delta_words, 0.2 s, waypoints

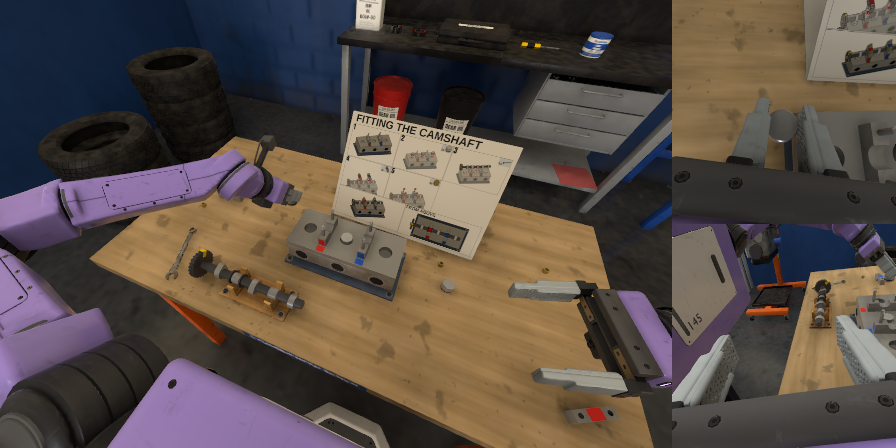R 247 339 115, -98 17 14, 14 -1 99, 94. L -114 467 498, 36 74 57, 84 0 -54, 28. Base. Head 22 50. Camera 618, 0 76 65, 100 0 0

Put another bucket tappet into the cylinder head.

R right 0 L right 43 down 10 near 53 tipaway 1 cw 8 tipright 1 close 28 B500500500
